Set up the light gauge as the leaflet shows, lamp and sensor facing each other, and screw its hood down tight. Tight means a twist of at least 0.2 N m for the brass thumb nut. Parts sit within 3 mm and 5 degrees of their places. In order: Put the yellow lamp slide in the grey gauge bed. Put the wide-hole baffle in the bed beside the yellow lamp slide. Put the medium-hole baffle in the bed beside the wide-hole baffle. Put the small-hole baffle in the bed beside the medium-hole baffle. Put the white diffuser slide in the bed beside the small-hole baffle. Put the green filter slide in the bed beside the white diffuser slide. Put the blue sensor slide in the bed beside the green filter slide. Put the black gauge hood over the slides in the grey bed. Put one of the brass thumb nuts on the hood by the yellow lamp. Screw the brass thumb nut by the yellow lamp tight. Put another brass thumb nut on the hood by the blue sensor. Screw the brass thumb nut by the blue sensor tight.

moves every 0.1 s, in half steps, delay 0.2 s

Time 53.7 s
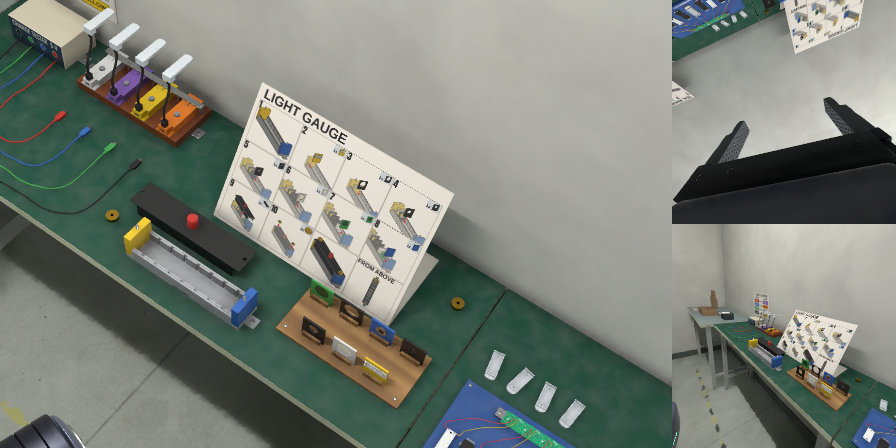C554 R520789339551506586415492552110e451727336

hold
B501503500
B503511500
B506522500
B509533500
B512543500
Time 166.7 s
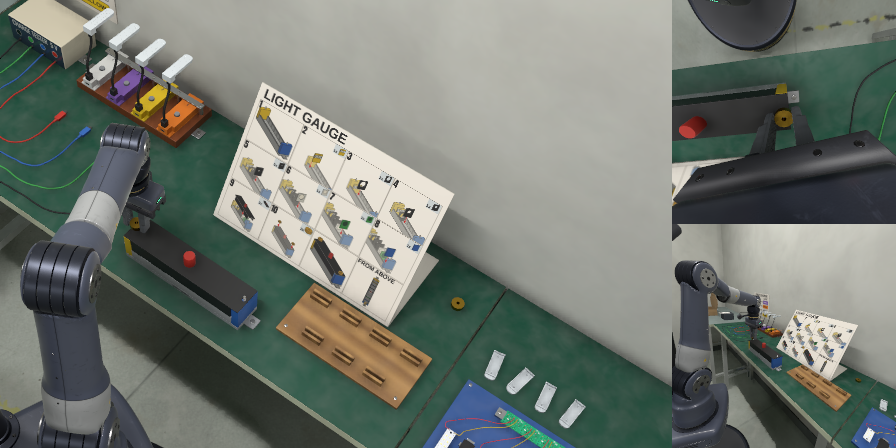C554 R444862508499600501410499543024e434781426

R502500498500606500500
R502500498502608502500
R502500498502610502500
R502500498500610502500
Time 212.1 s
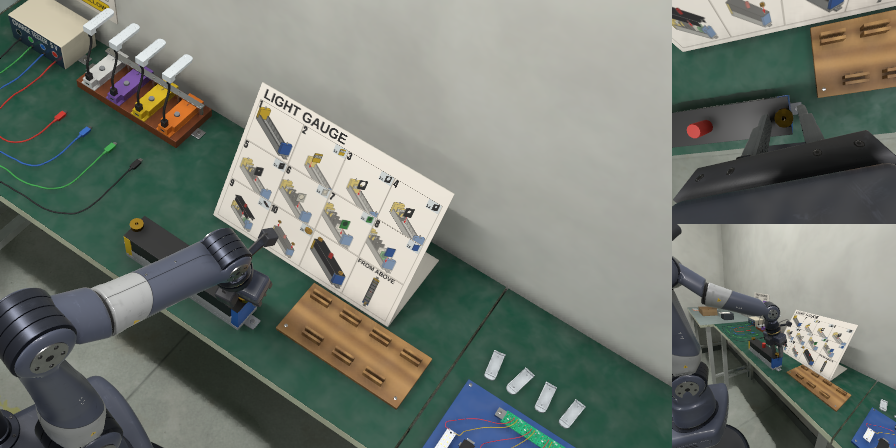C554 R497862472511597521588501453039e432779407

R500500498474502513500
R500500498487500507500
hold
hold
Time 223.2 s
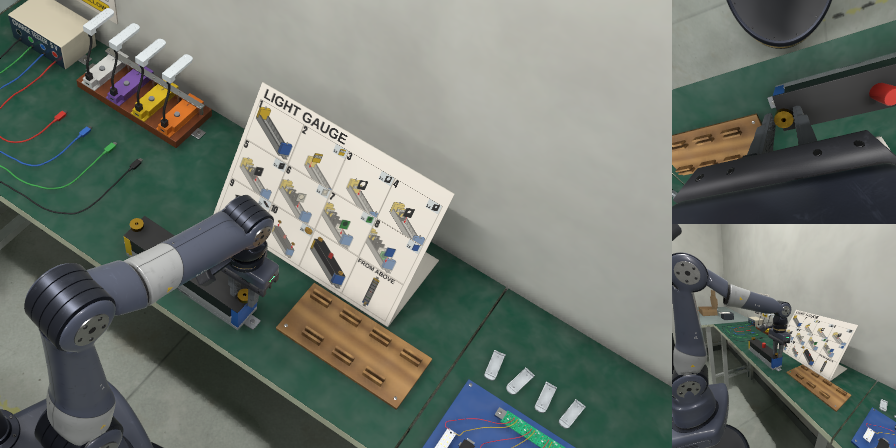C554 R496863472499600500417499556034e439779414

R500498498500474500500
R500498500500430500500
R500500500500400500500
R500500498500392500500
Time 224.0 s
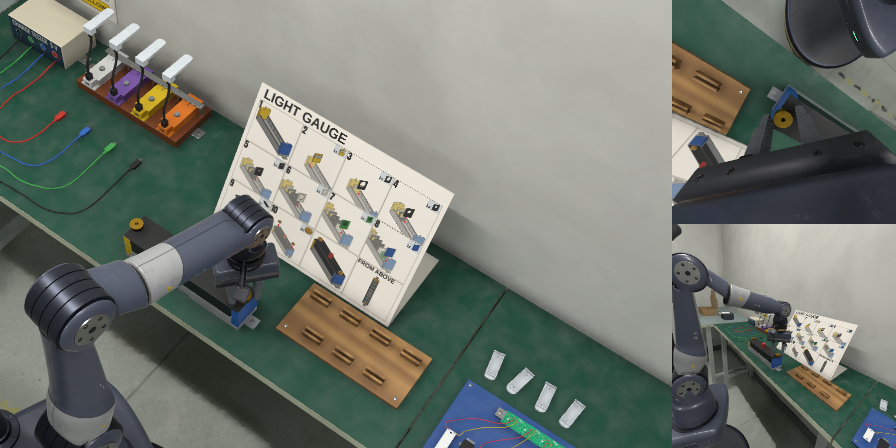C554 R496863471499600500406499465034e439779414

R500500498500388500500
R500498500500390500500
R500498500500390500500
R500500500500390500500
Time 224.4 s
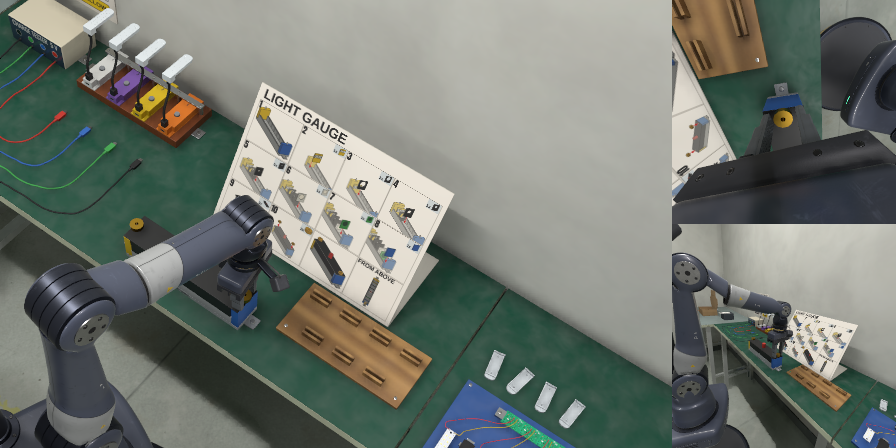C554 R496863471499600500463500407034e439779414

R500500498500390500500
R500500498500392500500
R500498498500390500500
R500498498500392502500
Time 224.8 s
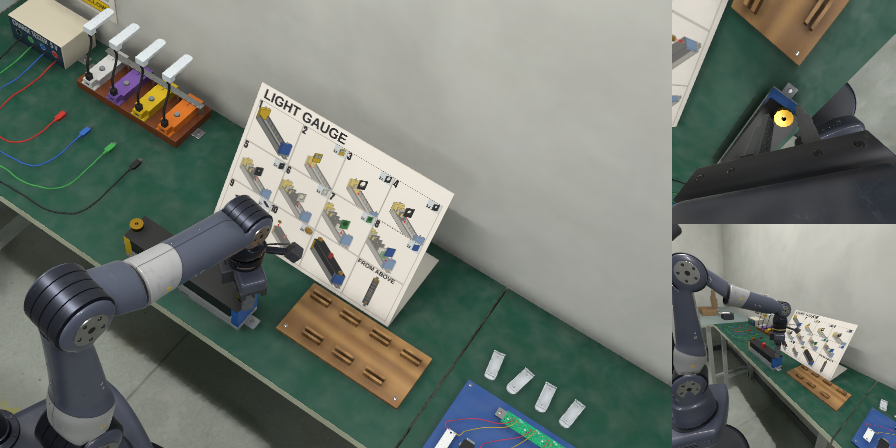C554 R496863471500600500552500414034e439779414

R500500500500390502500
R500500500500392500500
R500500498500390500500
R500498498500390500500
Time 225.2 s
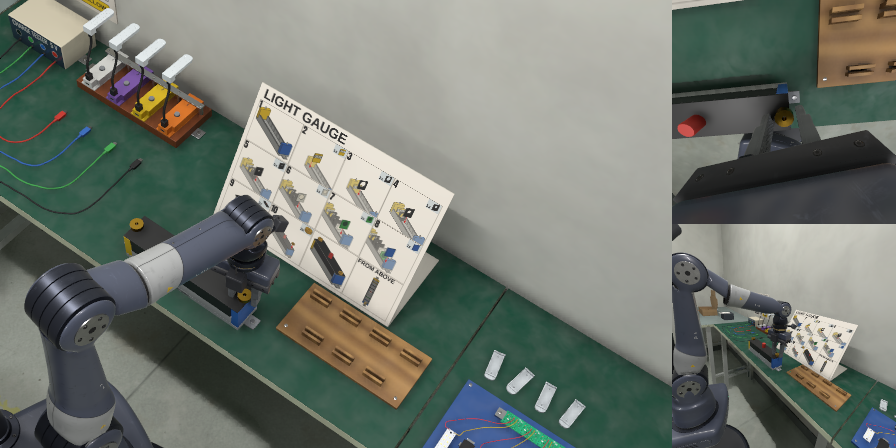C554 R496863472499600500595501469034e439779414

R500500500500388500500
R500500500500388500500
R500500498500390500500
R500498498502392500500
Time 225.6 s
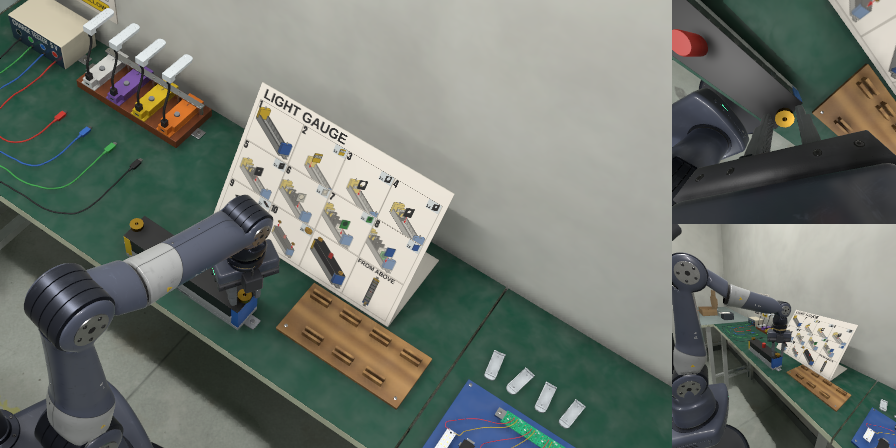C554 R496863472500600500581500558034e439779414

R500498498502390500500
R500500498500390500500
R500500500500392500500
R500500500500390500500
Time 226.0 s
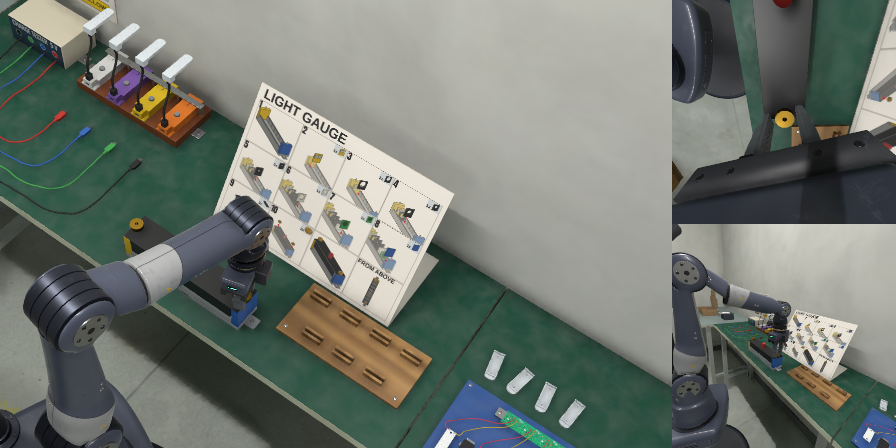C554 R496863471499600501523499597034e439779414

R500498498500414500500
R500498498500460500500
R500500498500490500500
hold
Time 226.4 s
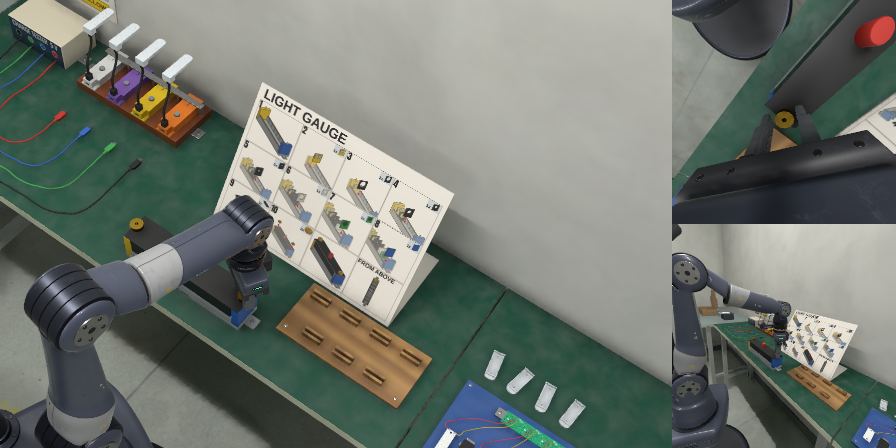C554 R496863471499600500457499590034e439779414

R500500500
R500498500500500500466
hold
hold
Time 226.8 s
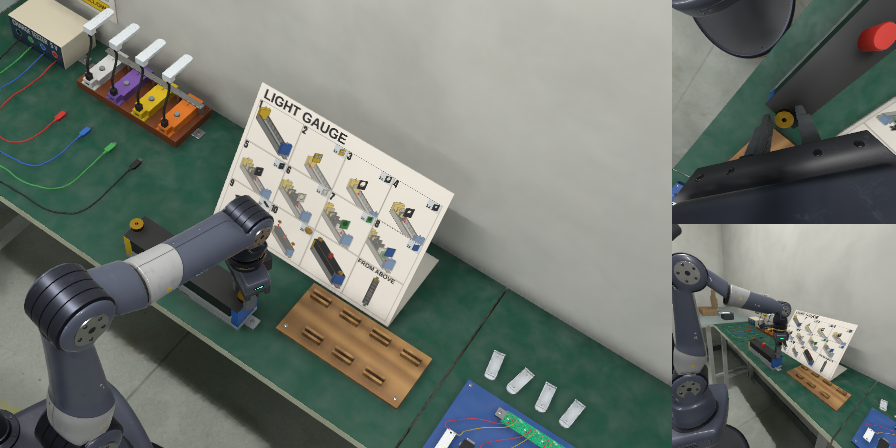C554 R496863472499600500455499589033e439779414

hold
hold
hold
R500500498500526500500
R500500498500570500500
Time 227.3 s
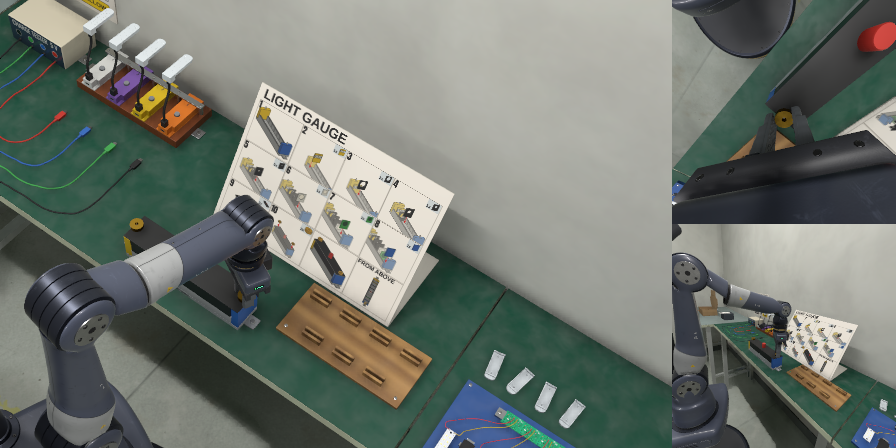C554 R496863471499600500455500589024e439779414

R500500498500598500500
R500500498500608500500
R500500498500610500500
R500500498500610500500
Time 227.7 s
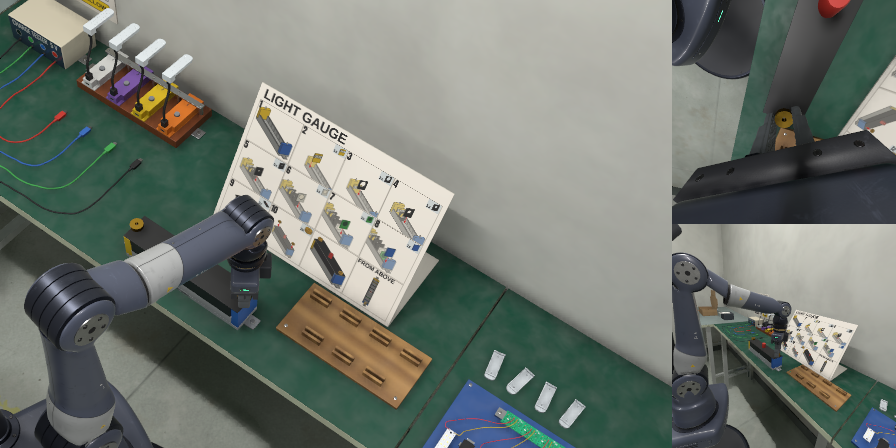C554 R496863472499600500518500598024e439779414

R500500498500608500500
R500500498500610500500
R500500496500610500500
R500500496498610500500
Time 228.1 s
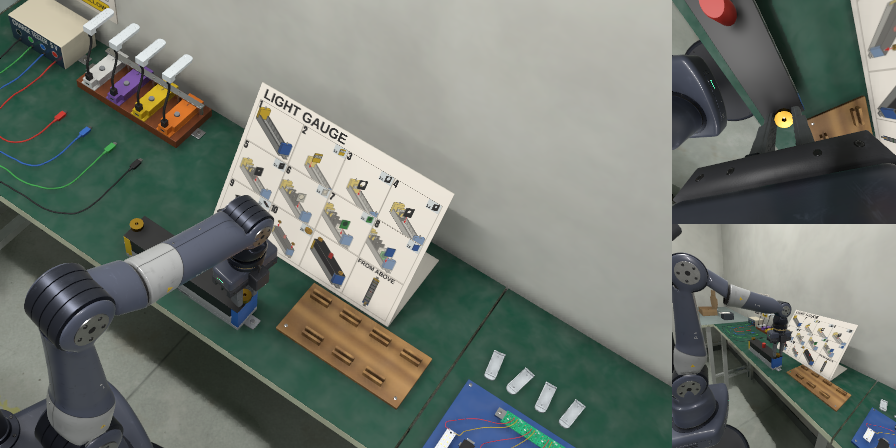C554 R496863472499600501578500562024e439779414

R498500496498610500500
R498500496498610500500
R498500496500610500500
R498500496500608500500
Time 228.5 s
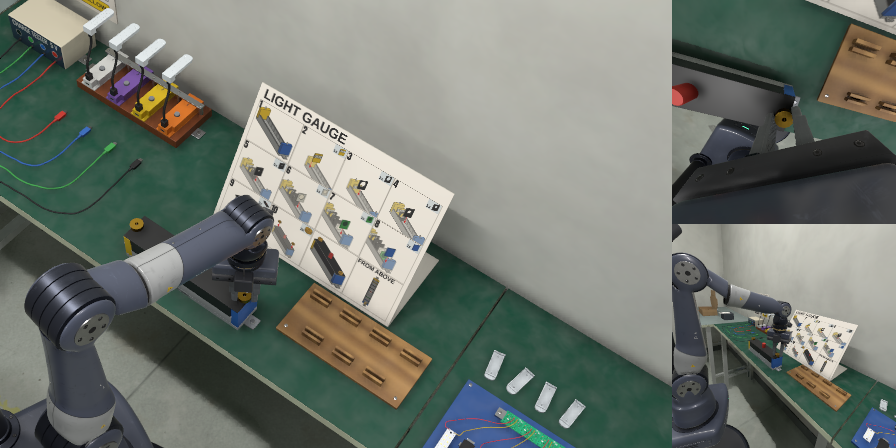C554 R497863472500600501599501485024e439779414

R498500496498608500500
R498500496498610500500
R496500496500610500500
R496500498500610500500
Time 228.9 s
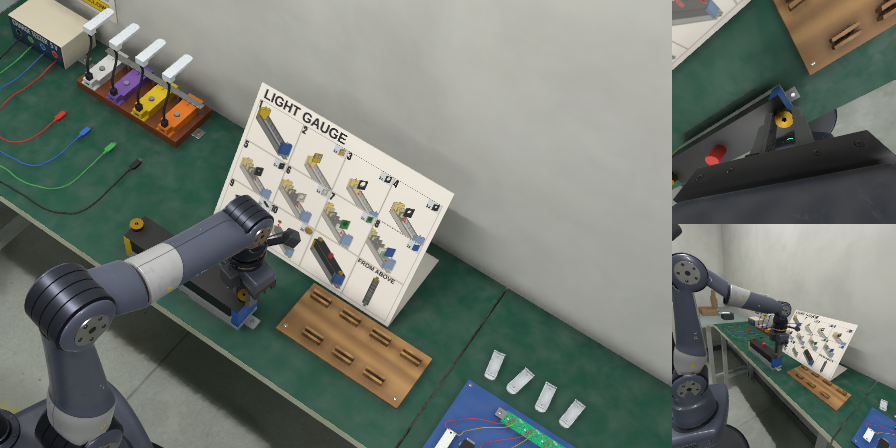C554 R497863472500600500556500417024e439779414

R496500498500608502500
R496500498500610502500
R496500498500610502500
R496500498500610502500
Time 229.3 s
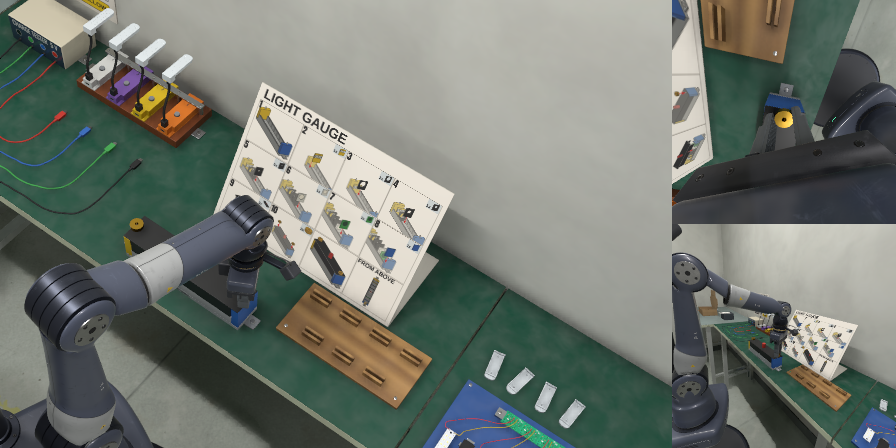C554 R497863472500600500468500405024e439779414

R496500498500610500500
R498500498500610500500
R498500500500610502500
R498500500500610500500
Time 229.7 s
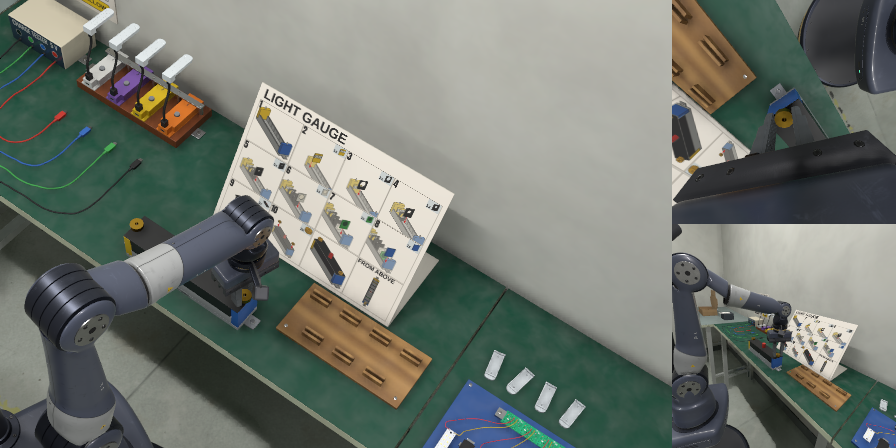C554 R497863471500600500413500450024e439779414

R498500500500610500500
R498500500500610500500
R498500500500586500500
R498500500500542500500
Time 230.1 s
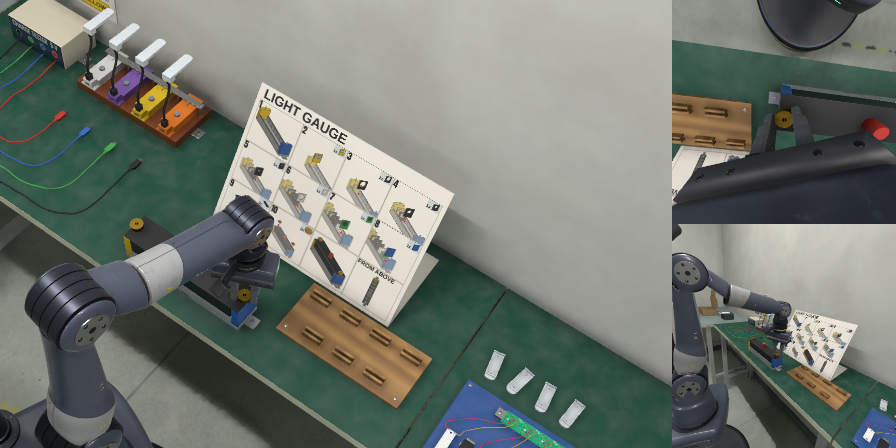C554 R497863471499600500408499539024e439779414

hold
hold
R498500500500500500510
hold
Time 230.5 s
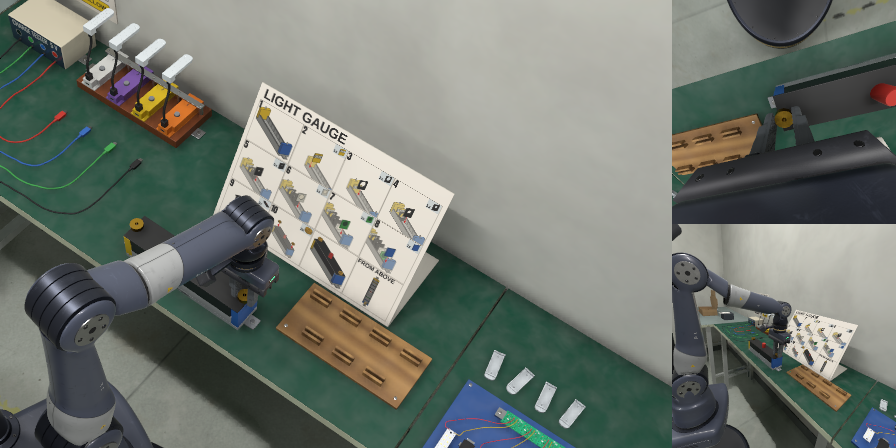C554 R497863471499600500417499555024e439779414

hold
hold
R502498498500492500500
R502498498500454500500
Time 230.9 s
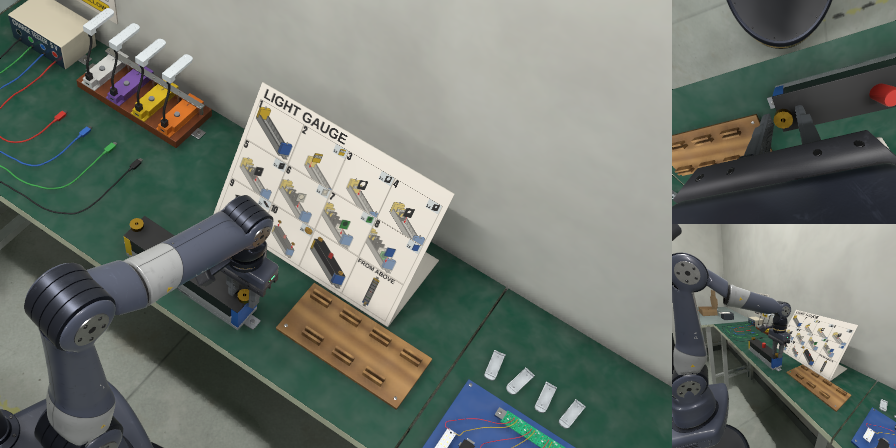C554 R496863472499600500417499556034e439779414

R500500498500412500500
R500500498500394500500
R500500500502390500500
R500500500502390502500
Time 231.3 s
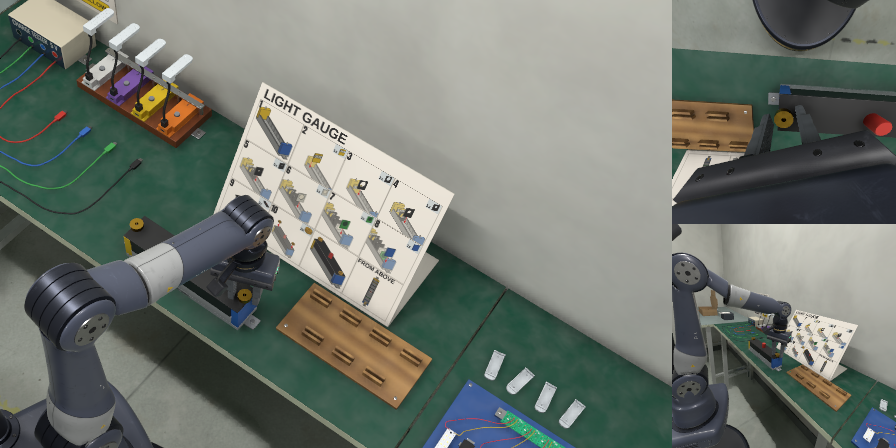C554 R496863471499600500401499515034e439779414

R500498498500390502500
R500498498500390500500
R500500498500390500500
R500500498500390500500
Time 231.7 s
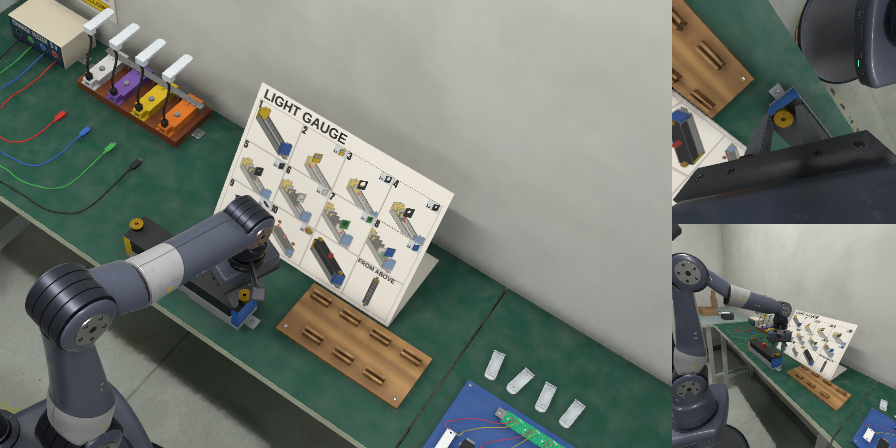C554 R496863471499600500428499430034e439779414

R500500500500390500500
R500500500500390500500
R500500498500390500500
R500498498500390500500
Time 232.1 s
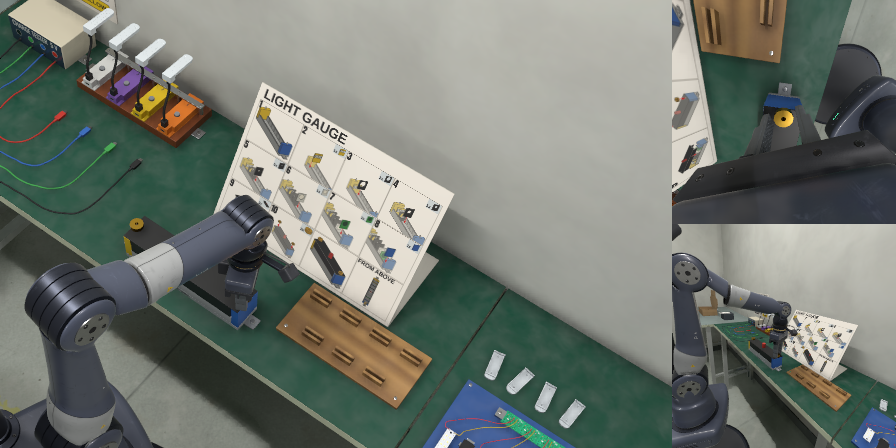C554 R496863472500600500502500400034e439779414

R500498498500390500500
R500500500500390502500
R500500500500392502500
R500500498500390500500
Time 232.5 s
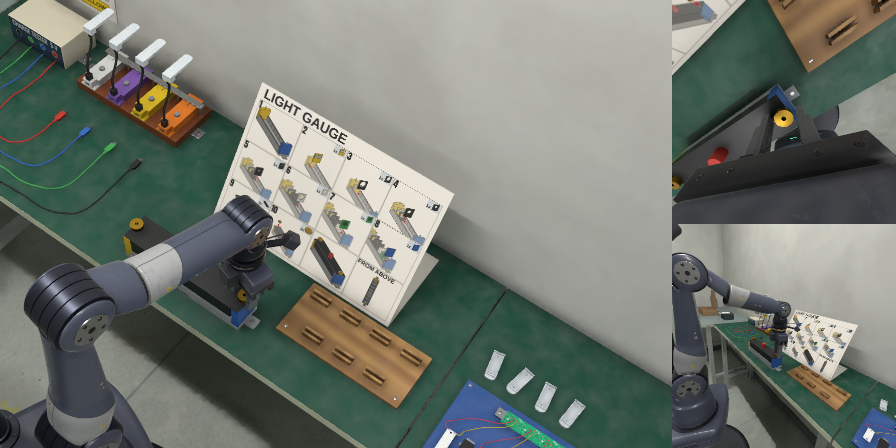C554 R496863471500600500568500426034e439779414

R500498498500390500500
R500498500500392500500
R500500500502390500500
R498500498500390500500
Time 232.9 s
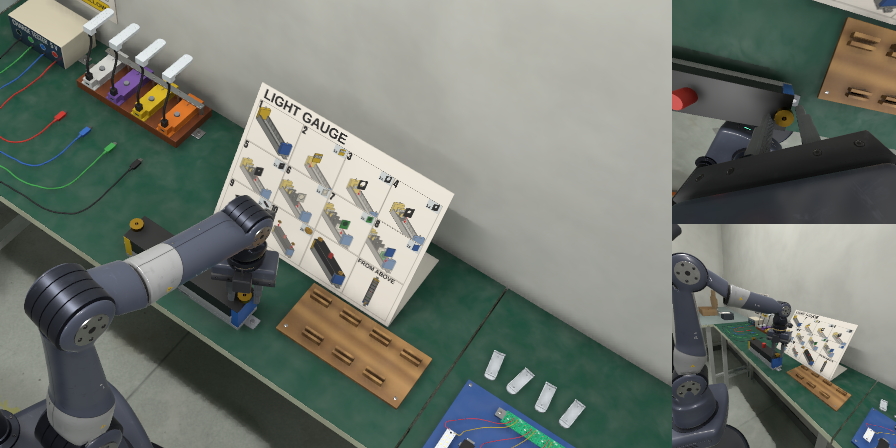C554 R497863472500600500600500510034e439779414

R500498498500390500500
R500498500500392500500
R500500498500392500500
R500500498500390500500
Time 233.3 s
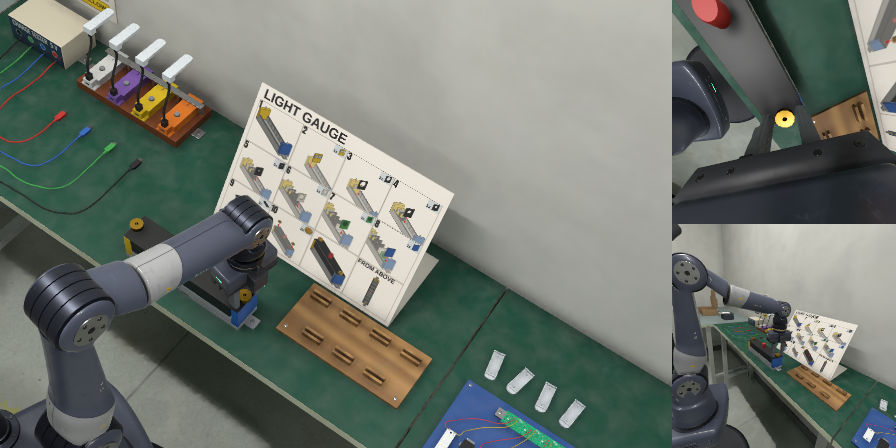C554 R496863472500600500560500580034e439779414

R500500498500390500500
R500500500500390500500
R500500500500398500500
R500498498500436500500
